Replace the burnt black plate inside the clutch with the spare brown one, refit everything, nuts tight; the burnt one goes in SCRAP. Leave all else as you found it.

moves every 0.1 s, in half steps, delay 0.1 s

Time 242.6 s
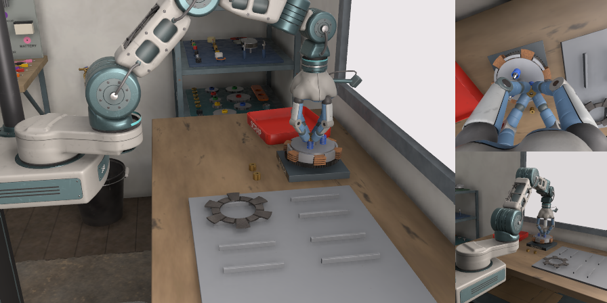C524 R549619542500600500418500443012t500485656i516500657m500516657r484500657e483532524

R500500500498538500500m499474484e500496516
R498500500498528500500e499494523
R498500500m499474484
R498500498500504500500m499474483
Rm499474483
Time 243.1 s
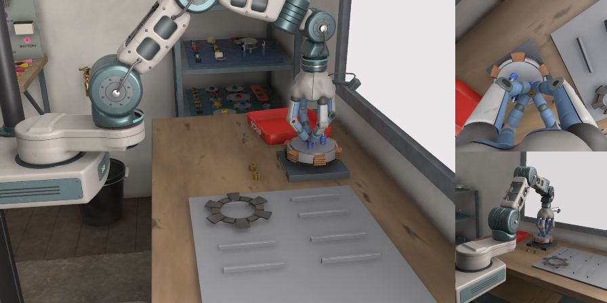C524 R549619542500600500406500466013t500485657i516500657m500517657r484500657e482531527

Rm499474484
Rt500508496i487500493m499486493r514500493
Rt500501500i499500500m500501500r499500500
Rt500498500i502500500m500502500r498500500
Rt500496500i504500500m500504500r496500500
Rt500493500i508500500m500507500r493500500
R500500500t500492500r493500500
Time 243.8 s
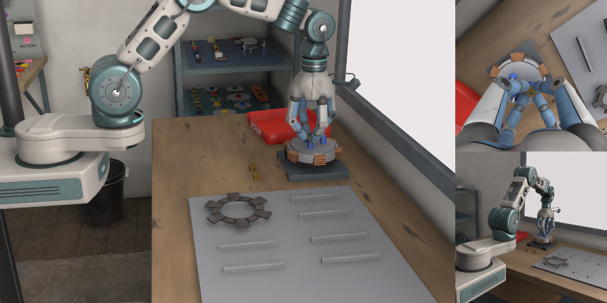C524 R549619542500600500406500466018t500482657i518500657m500519657r481500657e482531527

Rt500495500i505500500r495500500
Rr498500500
R500494502
R500482500
R500472500
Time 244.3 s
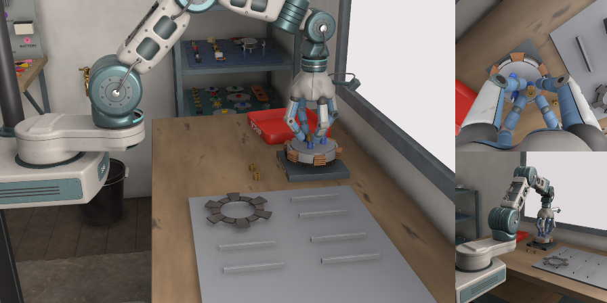C524 R549619542500600500406500466031t500475657i525500657m500525657r475500657e482531527

R500466500
R496466501500494500500
R492472502500482500500
R482480502500462500500
R470488503500436502500
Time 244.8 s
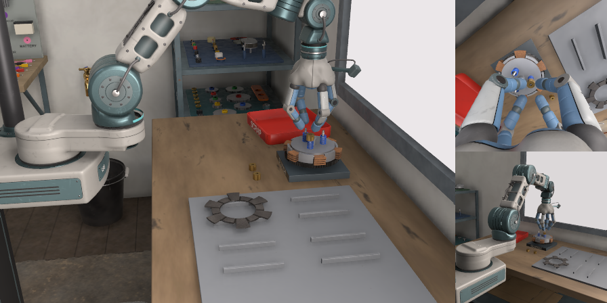C524 R548611542500600500408500461031t500475657i525500657m500525657r475500657e480529527

R458494503500414502500
R450500505500398500500
R446508506500390500500
R444516507500388502500
R446526506500386502500
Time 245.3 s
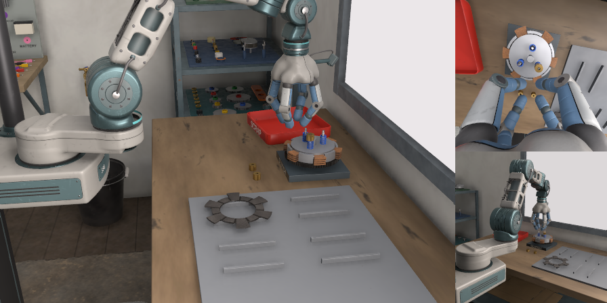C524 R537610543500600500464500407031t500475657i525500657m500525657r475500657e471523523

R446532504500386500500
R446538504500386500500
R446542506500386502500
R448544506500394502500
R452544505500404502500
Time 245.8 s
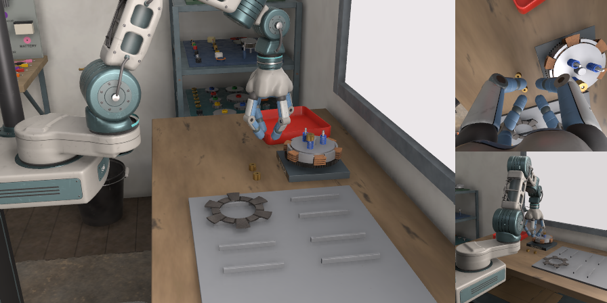C524 R522619545500600500563500422031t500475657i525500657m500525657r475500657e464520520

R464538502500424500500e495504489
R476530503500450500500
R488518501500474500500
R494510501500490502500
hold
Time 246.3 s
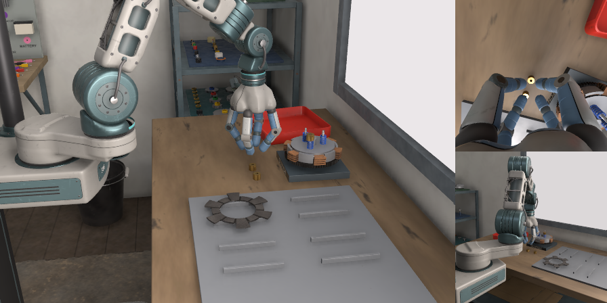C524 R514628546500600499596500472031t500475657i525500657m500525657r475500657e462521518

hold
R502498500
hold
hold
hold
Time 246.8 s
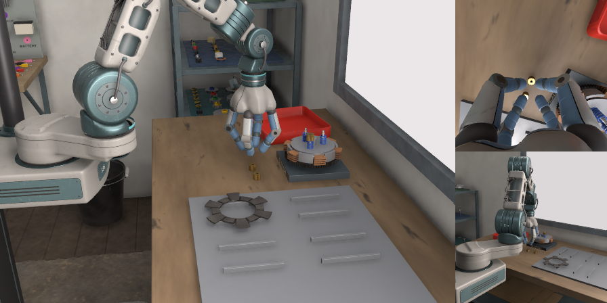C524 R514629546499600500596500472031t500475657i525500657m500525657r475500657e463521518

hold
R500512500
R500526500
R500536500
R500538500
R500536500502500498500
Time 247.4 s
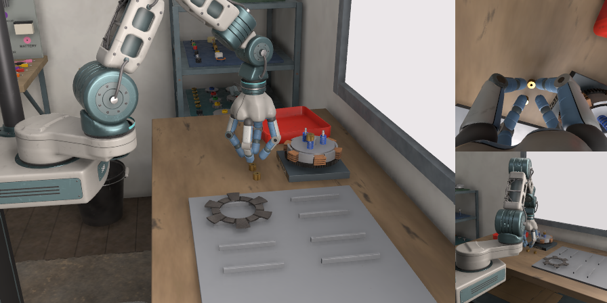C524 R514634546499600500596501472031t500475657i525500657m500525657r475500657e465522520

R500532500
R498524500
R500516500
hold
hold
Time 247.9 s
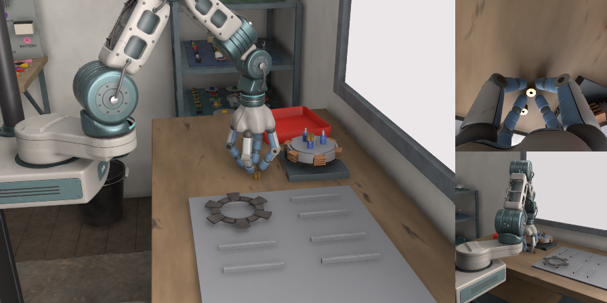C524 R514641546500600500596500472031t500475657i525500657m500525657r475500657e469525522

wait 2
Rt500505500i494500500m500495500r506500500
Rt500511500i488500500m500489500r512500500
Rt500507500i494500500m500494500r506500500
Rt500504498i494500497m500494497r506500497
Rt500506496i488500493m500489494r512500493
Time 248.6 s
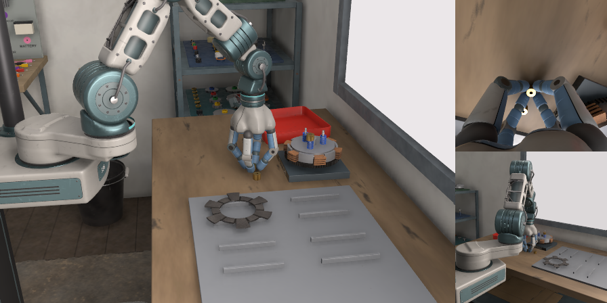C524 R514641546500600500596500472017t500482658i518500658m500518657r482500658e469525522

Rt500511494i482500490m500483491r518500490
R500498500t500510495
R500486500i484500492m500485493r516500492
R500474500
R500462500
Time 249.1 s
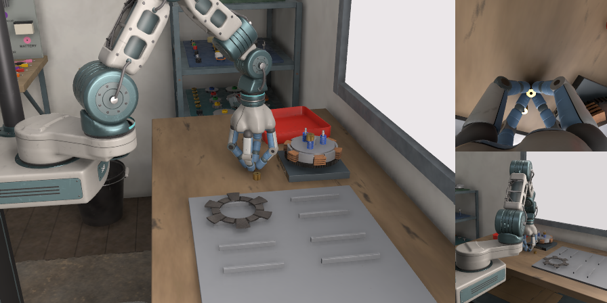C524 R514640546500600500596500472013t500484656i516500656m500516656r484500656e468524521

R500452500500498500500m500485492
R504446501500488500500
R513446501498474500500
R525448501498448500500
R533448503500424502500
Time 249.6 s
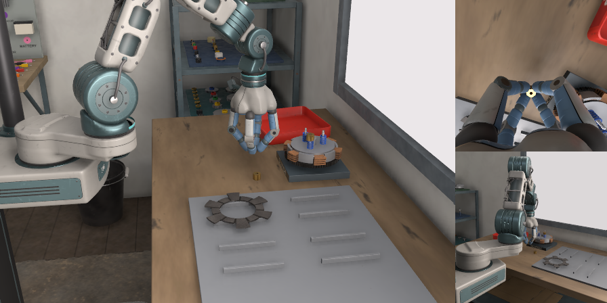C524 R515627546501600500598499482013t500484656i516500656m500516656r484500656e462521518

R544450502500404502500
R550454503500392500500
R552460504500386500500
R550466505500386500500
R552476504500386498500
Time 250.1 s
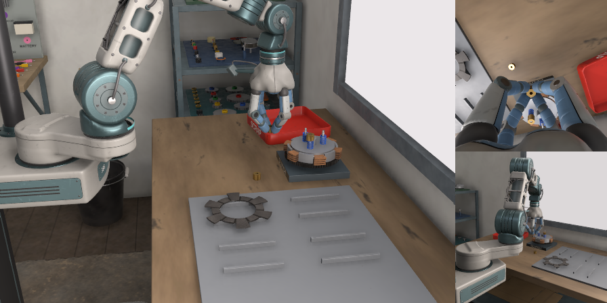C524 R526615547500600500577500564013t500484656i516500656m500516656r484500656e466522518

R552484504500384498500
R550490505500384498500
R550494503500384500500
R550498503500384500500
R552502504500386498500
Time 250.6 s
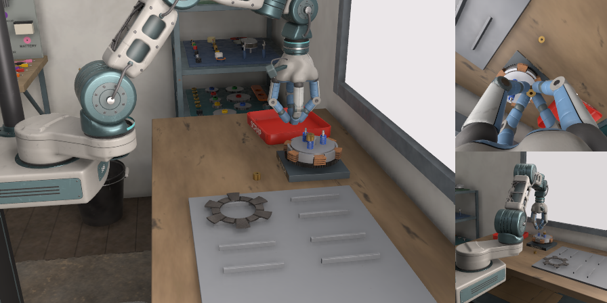C524 R540610547499600500482500598013t500484656i516500656m500516656r484500656e475529520

R552506504500386498500e540544511
R550506503500386498500
R546506502500396498500
R540506503500412498500
R528506504500436500500
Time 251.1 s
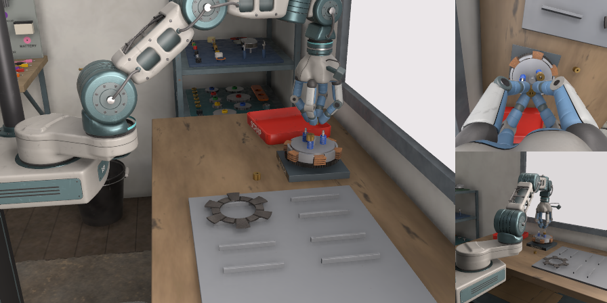C524 R553611548500600500406500535013t500484656i516500656m500516656r484500656e486540524

R516504500500460500500
R508502500500482498500
hold
hold
hold
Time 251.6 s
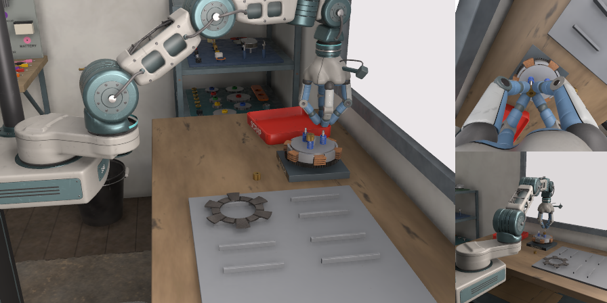C524 R558612549500600500400500502013t500484656i516500656m500516656r484500656e490544526

hold
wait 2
R502508498
R502516498
R500522498
R500522500502500500500
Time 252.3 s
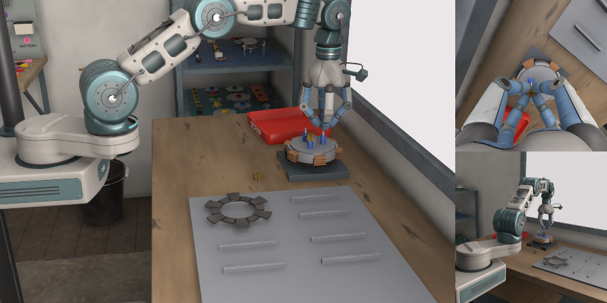C524 R558615548500600500400500503013t500484656i516500656m500516656r484500656e490544525

R500516500t500508496i484499491m500484491r516499491
R500512500500502500500i484499491r516499491
R500506500500516500500i484499491r516499491
R500502500500536500500i484499492r516499492
R500500498500572500500i484499492r516499492
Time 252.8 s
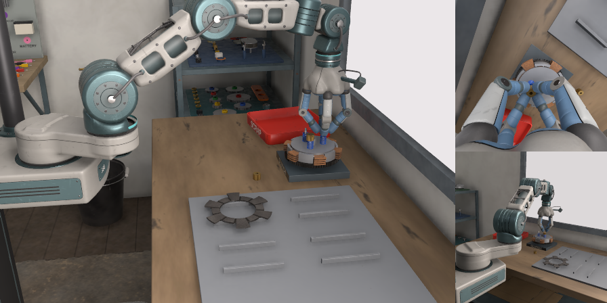C524 R558618549500600500401500511013t500484656i516500656m500516656r484500656e490545525

R500498500500602500500i484498492r516498492
R500498500500616500500i484498491r516498491
R500498500500618500500i484498491r516498491e500498502
R500498500500618500500i484498491r516498491
R500498500500618500500i484498491r516498491
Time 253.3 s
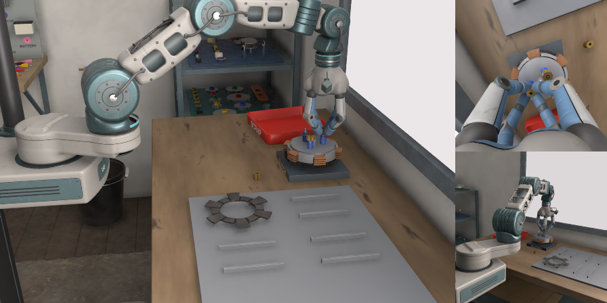C524 R558618549500600500451500587013t500484656i516500656m500516656r484500656e490543526

R500498500500620500500i484498491r516498491
R500498500500620500500i484498491r516498491
R500498500500618500500i484498491r516498491
R500498498500618500500i484498491r516498491
R500498498500618500500i484498491r516498491
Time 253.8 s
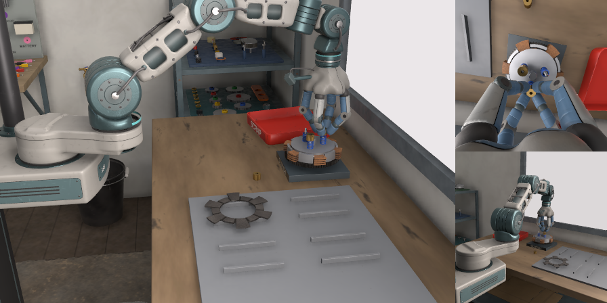C524 R558618549500600500555500583013t500484656i516500656m500516656r484500656e490541528

R500498500500620500500i484498491r516498491
R500498500500620500500i484498491r516498491
R500498500502618500500i484498491r516498491
R500498500502618500500i484498491r516498491
R500498500500618500500i484498491r516498491
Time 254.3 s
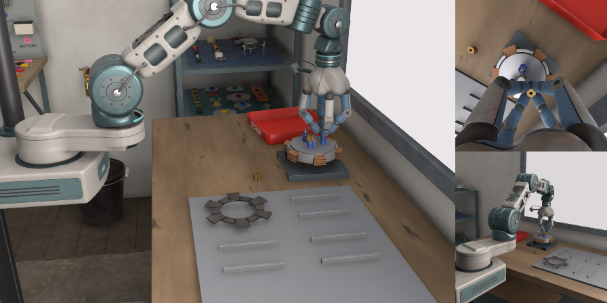C524 R558619548500600500599500489013t500484656i516500656m500516656r484500656e489540530

R500498500500618500500i484498491r516498491
R500498500500620500500i484498491r516498491
R500498500500620500500i484498491r516498491
R500498500500618500500i484498491r516498491
R500498500500618500500i484498491r516498491
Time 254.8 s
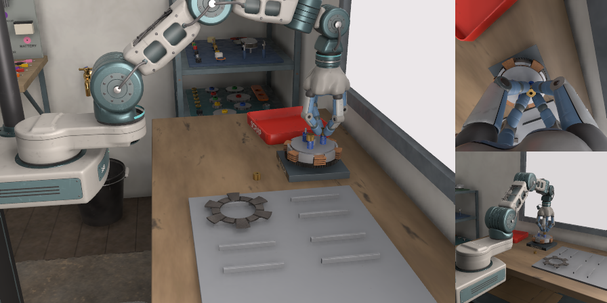C524 R558619548500600500536500407013t500484656i516500656m500516656r484500656e489538533

R500498500500618500500i484497491r516497491
R500498500500620500500i484497491r516497491e499500504
R500498500500620500500i484497491r516497491
R500498500500618500500i484497491r516497491
R500500500500610500500i484497491r516497491
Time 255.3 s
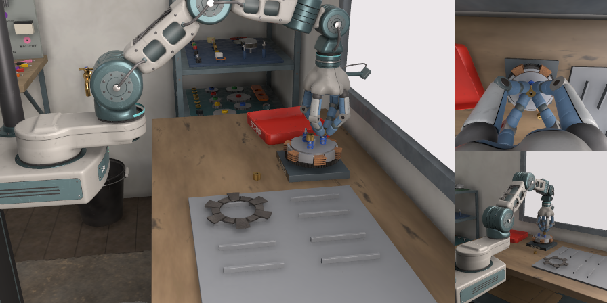C524 R558619548500600500433500426013t500484656i516500656m500516656r484500657e489538536

R500498500500570500500i484497491r516497491
R500498500500526500500i484497491r516497491
Ri484497491r516497491
Ri484497491r516497491
Rt500506497i488498494m500488494r512498494
R500498500500496500500t500502499i496499498m500496498r504499498
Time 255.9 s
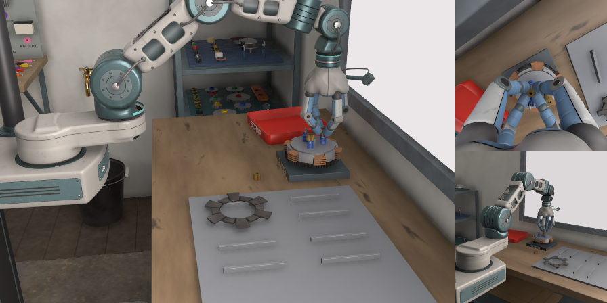C524 R558619549500600500409500459013t500484656i516500656m500516656r484500657e488539537

R500498500500486500500t500499500i501500500m500501500r499500500
R500496500500446500500t500497500i503500500m500503500r497500500
R500496500500404500500t500497500r497500500
R500496498500384500500
R500496500500380500500i502500500m500501500r498500500
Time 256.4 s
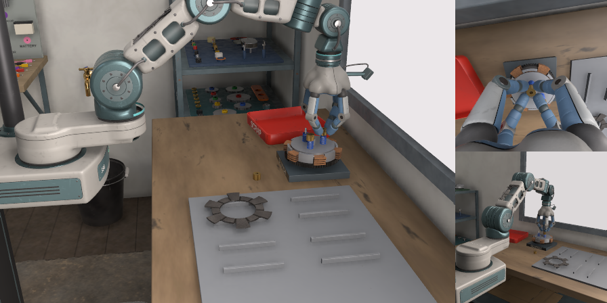C524 R558618549500600500439500421020t500480656i519500657m500519656r481500657e488538536

R500496500500380500500t500499500i503500500m500502500r498500500
R500498500500380500500t500498501m500503501r498500501
R500500498500378500500i502500501
R500500500500378500500t500498501m500502501r498500501
R500500500500380500500r499500500
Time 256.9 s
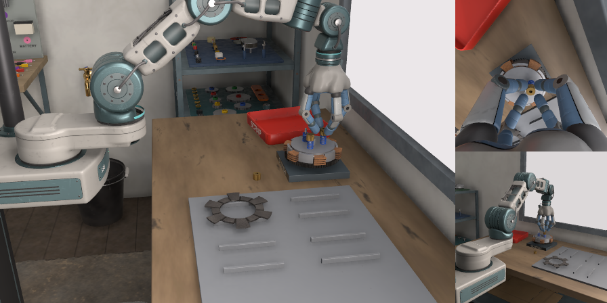C524 R558617548500600500544500410025t500478657i522500657m500522657r478500658e489538534

R500500500500380500500
R500500500500378500500
R500500500500378502500
R500500500500380502500e505512485
R500500500500380500500
